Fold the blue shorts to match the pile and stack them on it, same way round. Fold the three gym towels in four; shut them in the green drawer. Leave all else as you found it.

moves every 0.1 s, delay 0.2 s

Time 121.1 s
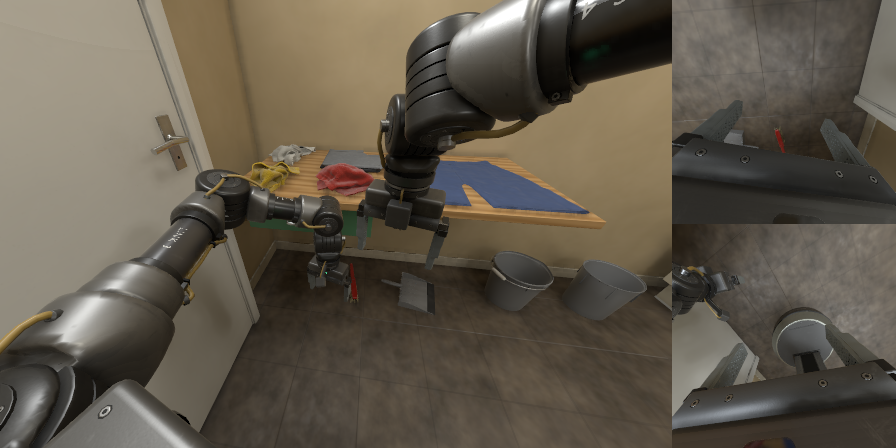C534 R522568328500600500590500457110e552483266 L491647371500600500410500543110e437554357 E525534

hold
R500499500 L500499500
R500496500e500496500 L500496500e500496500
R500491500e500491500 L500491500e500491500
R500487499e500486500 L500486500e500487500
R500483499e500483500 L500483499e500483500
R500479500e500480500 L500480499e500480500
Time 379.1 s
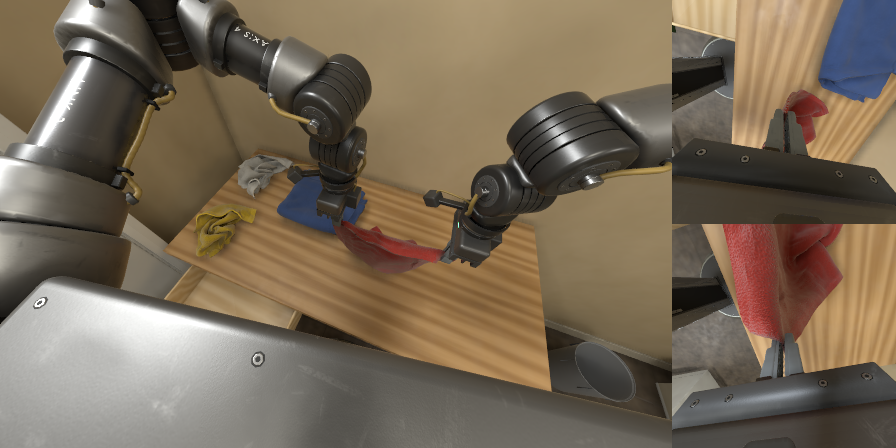C556 R559609305500600500538500593005e614517296 L499608329500600500538500593004e444515341 E512556

R513461497e512470469 L512462497
R512462496e511476471 L510462497
R512463495 L510463496
R512463495 L510463496e503469480
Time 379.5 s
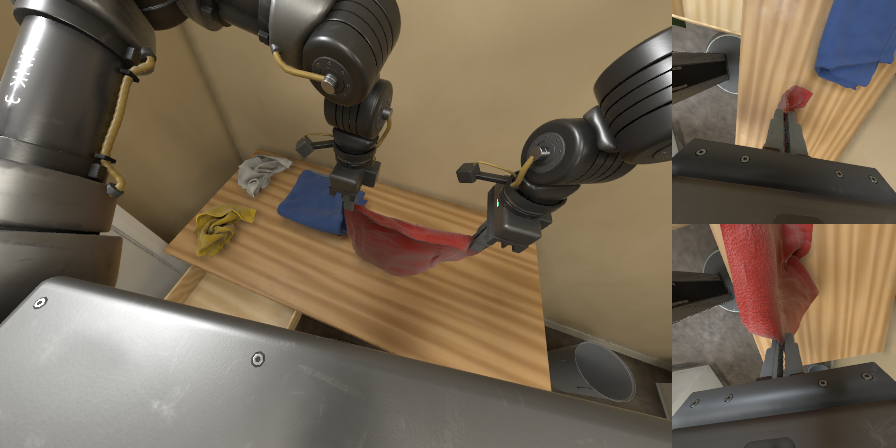C556 R564595304500600500538500593005e619506286 L504594328500600500538500593004e446507337 E512556

R511463496e504476470 L510463496e503467477
R510464495e501473469 L509464496e503472479
R510465496e501477471 L508465495
R509468496e501483476 L507469496
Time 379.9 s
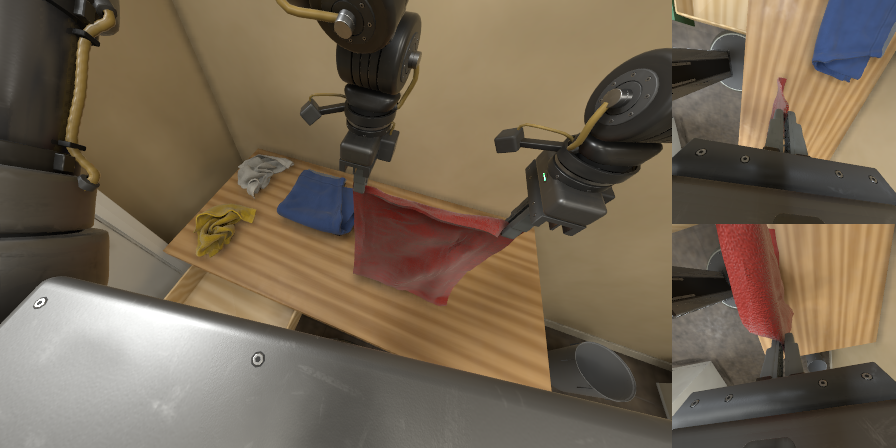C556 R569579302499600500538500593005e622497274 L508579326500600500538500593004e447495329 E512556

R508473497e498484478 L507473498
R507478498e495483479 L506478499
R506483498e496487483 L505482498e502487487
R503490499e498494492 L502490498e501491490
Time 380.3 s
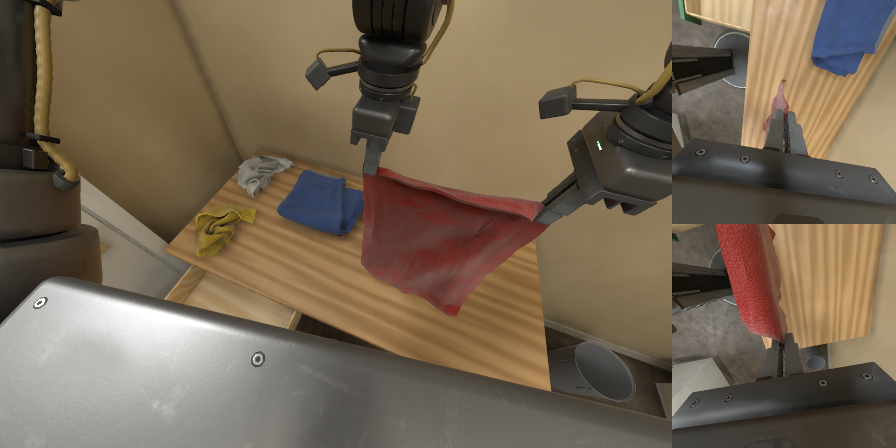C556 R573567300499600500538500593005e622489263 L512566325500600500538500593004e449487322 E512556

R500496499
hold
R500500501 L500500502
hold
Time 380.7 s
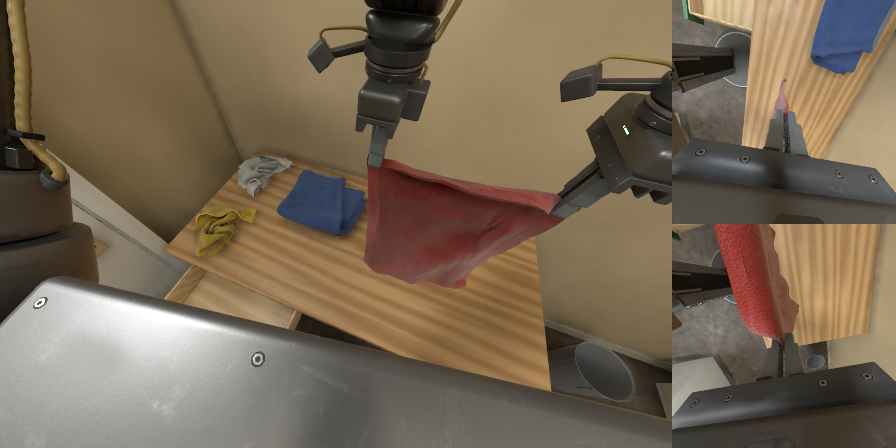C556 R574563300500600500538500593005e621485258 L513563324500600500538500593004e449483319 E512556

hold
hold
hold
hold
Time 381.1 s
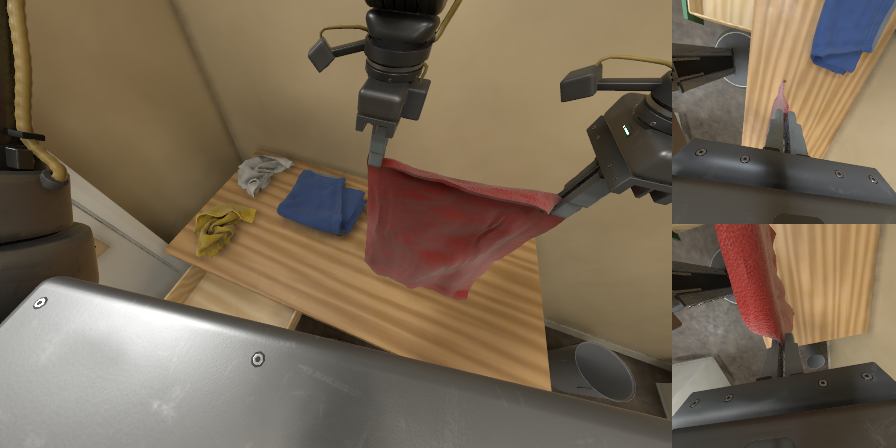C556 R574563300500600500538500593005e621485258 L513563325500600500538500593004e449483318 E512556

hold
hold
hold
hold
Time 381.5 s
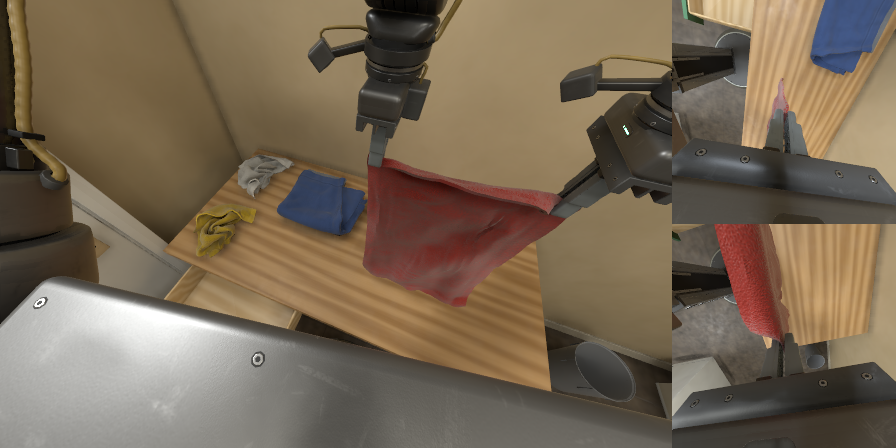C556 R574563300500600500538500593005e621485258 L513563325500600500538500593004e450483318 E512556

hold
hold
hold
hold
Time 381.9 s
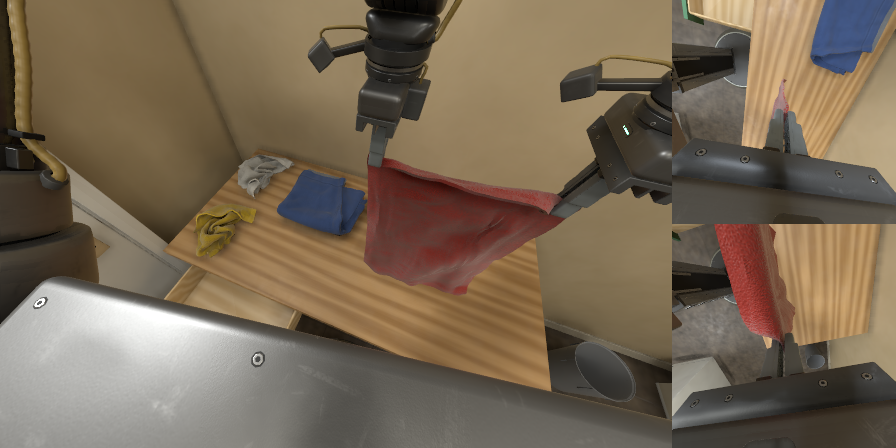C556 R574563300500600500538500593005e621485258 L513563325500600500538500593004e449483319 E512556

hold
hold
hold
hold
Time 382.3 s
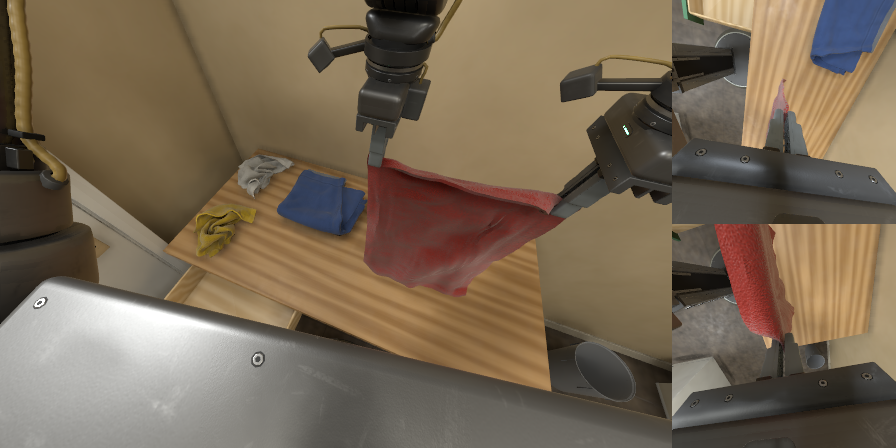C556 R574563300500600500538500593005e621485258 L513563325500600500538500593004e449483318 E512556

hold
hold
hold
hold
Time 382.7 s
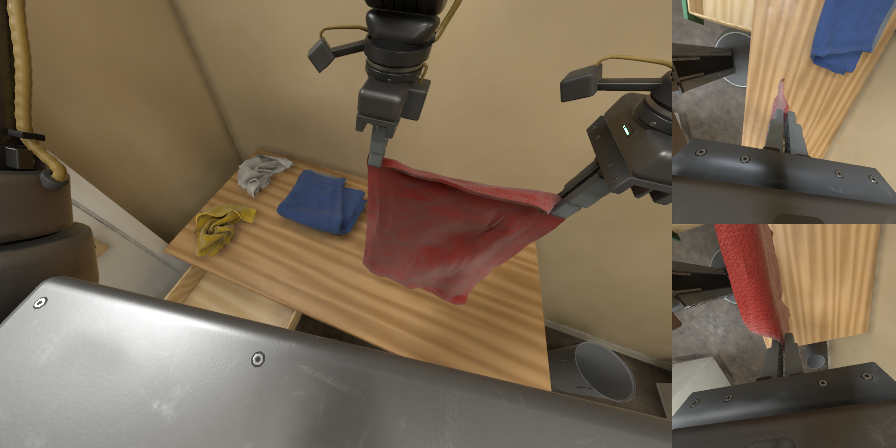C556 R574563300500600500538500593005e621485258 L513563325500600500538500593004e450483318 E512556

hold
hold
hold
hold
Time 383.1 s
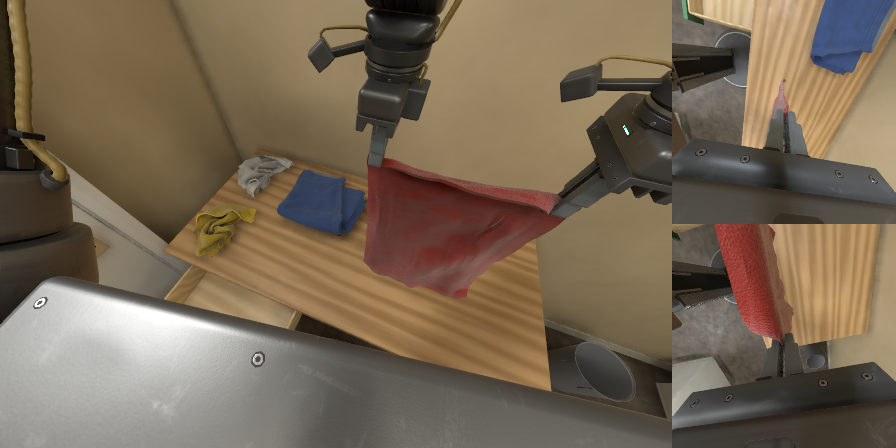C556 R574563300500600500538500593005e621485258 L513563325500600500538500593004e449483318 E512556

hold
hold
hold
hold
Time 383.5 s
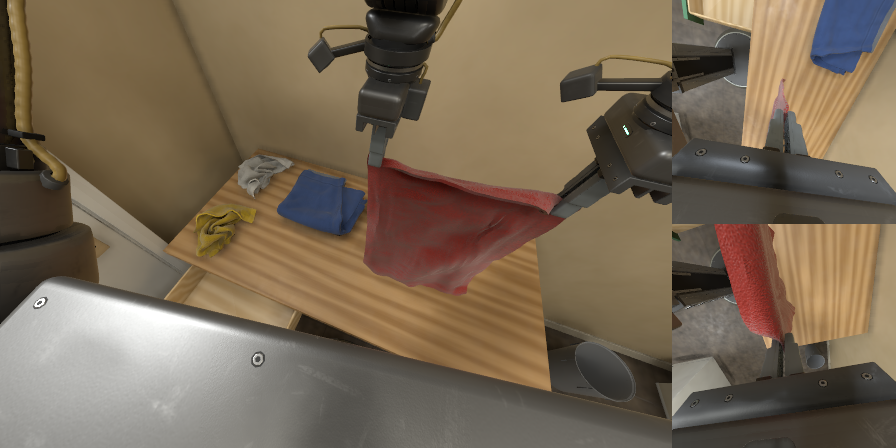C556 R574563300500600500538500593005e621485258 L513563325500600500538500593004e449483318 E512556

hold
hold
hold
hold
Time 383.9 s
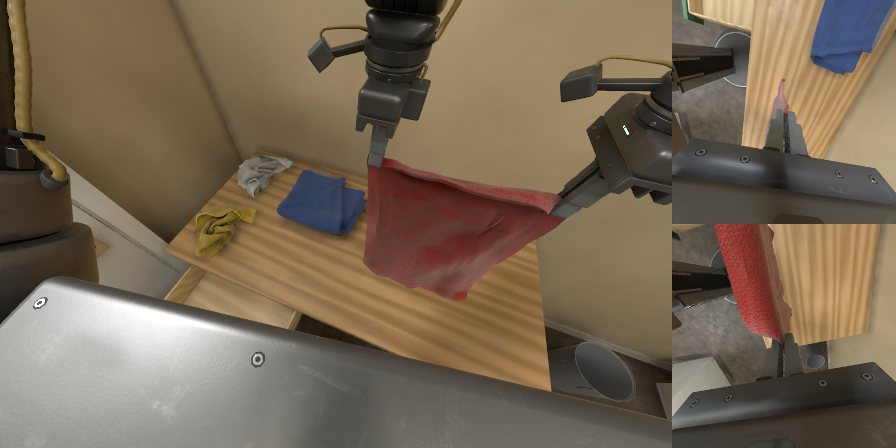C556 R574563300500600500538500593005e621485258 L513563325500600500538500593004e450483318 E512556

hold
R499504499 L498504499
R497509498 L497509497
R496513497 L495514497
R495516496 L494517497
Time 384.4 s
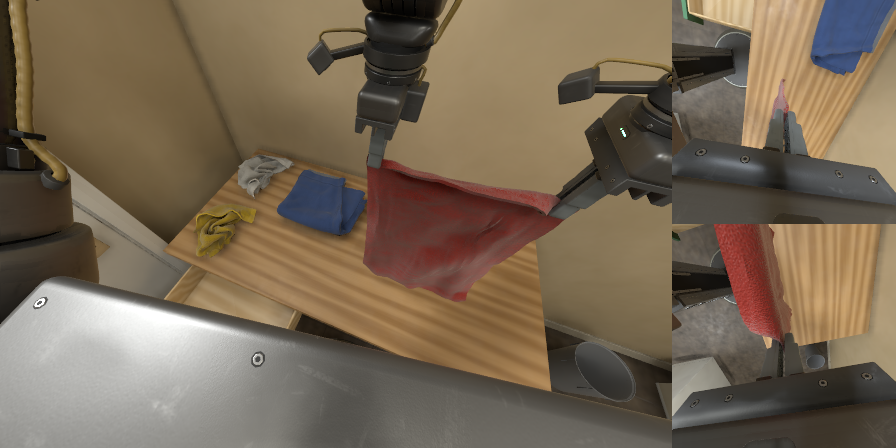C556 R574564300500600500538500593005e621485258 L512564324500600500538500593004e449483319 E512556

R495519495 L494519496
R495521494 L493521495
R495522494 L493523495
R495522496 L494524497
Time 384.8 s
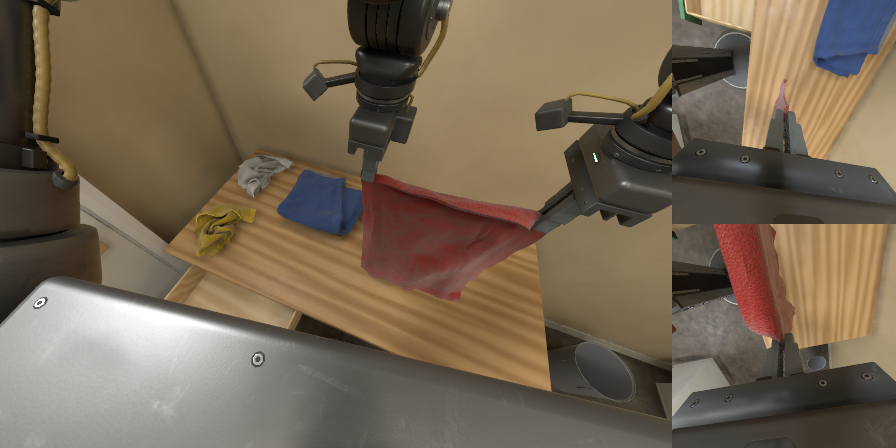C556 R571573298500600500538500593005e623489263 L510572322500600500538500593004e448488324 E512556

R497523499500499499500 L496524500500500500500
R499523503501499499500e497508515 L498524503501500500500e502511508
R502523508502500499500e498509514 L501523508502500499500
R504521512503500499500 L503521512502500499500
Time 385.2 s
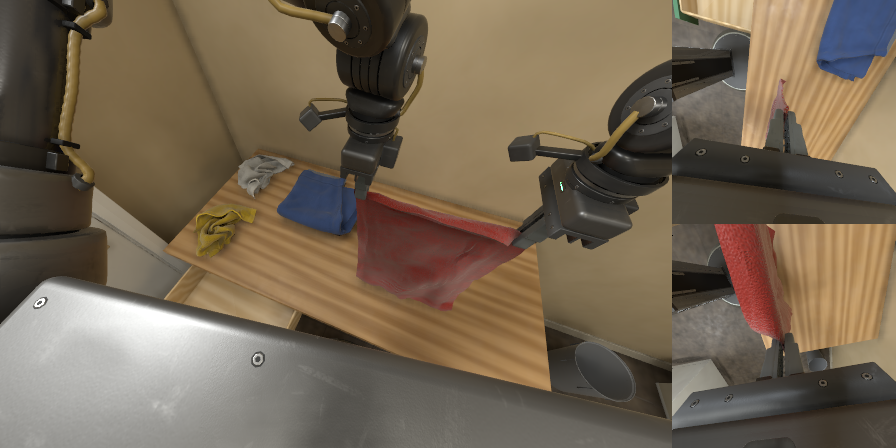C556 R570581297501600500537500593005e622492267 L508581322500600500538500593004e448493327 E512556

R507518516503500499500 L506518517503500499500
R509515520503500499500 L508516521504500499500
R510513524504500499500 L509513524504500499500
R511510526505499498500 L510510526504500498500
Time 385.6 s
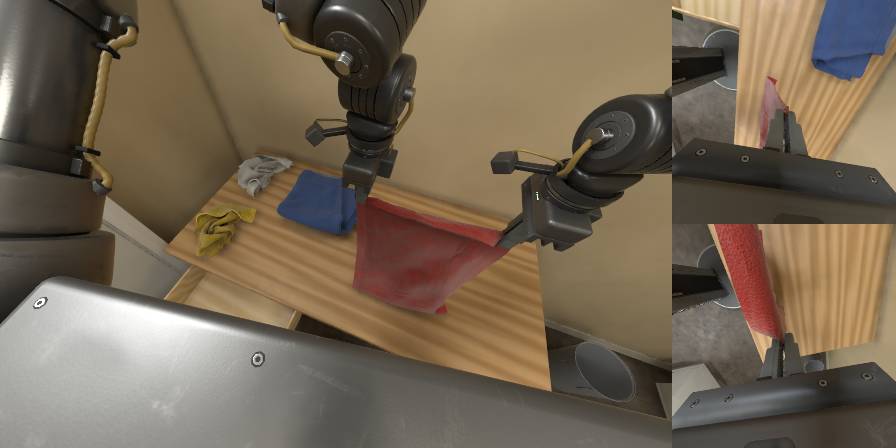C556 R572589302502600503538496593005e622496273 L510589328502600504538496593004e450497330 E512556

R511508527505499498500 L511508527505500498500
R511508528505500498500 L511508528505500498500
R511508528505500498500e498506509 L511508529505500498500e509505501
R512508529505500498500e497505508 L511508529505500498500e509505501
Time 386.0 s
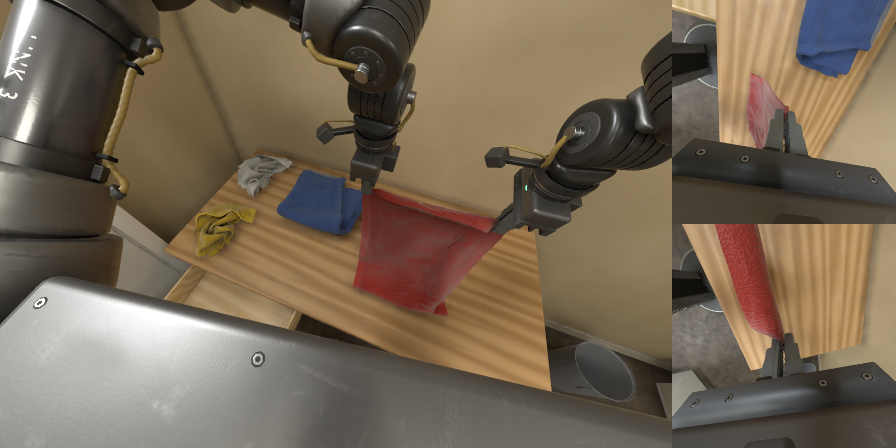C556 R576594313504600509537490592005e623501277 L514594338504600509537490592004e453502332 E512556

R512508530505500498500 L511508529506500498500
R512509530506500498500 L511510529506500498500
R512511530506500497500 L511511530506500498500
R511513529506500497500 L511514529506500498500
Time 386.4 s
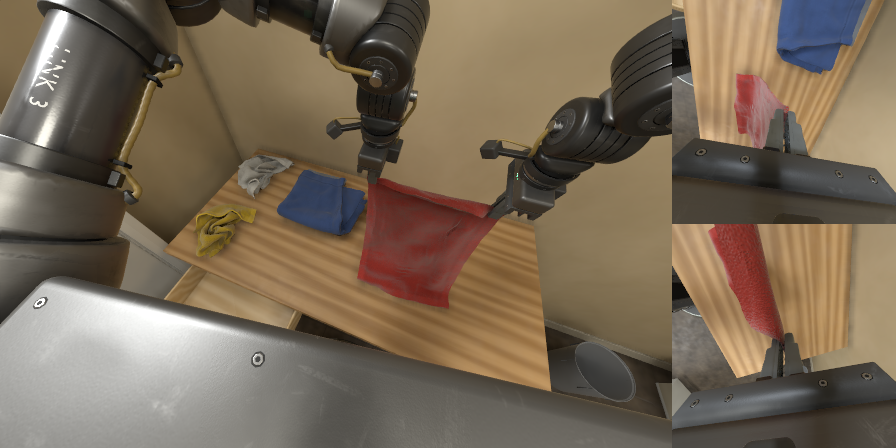C556 R581598325506599515537484592005e622505281 L519597350507599516537483591004e457505333 E512556

R511517528506500498500 L511518528506500498500
R511520527506500498500 L511521527506500498500
R511523526506500498500 L511523526506500498500
R510524525506500498500e497517512 L510525525505500498500
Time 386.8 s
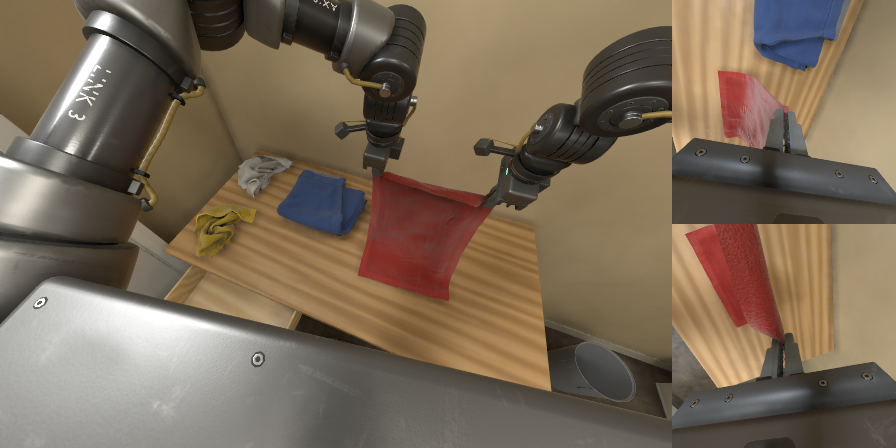C556 R586604337509597523536476590005e622510285 L524604362509597523536475590004e461511335 E512556

R509525523506500498500e499520511 L509525523505500498500
R508524522505500498500e503528510 L508525521505500498500
R507524520505500498500 L507524519505500498500
R508524518505500498500 L507524518505500498500
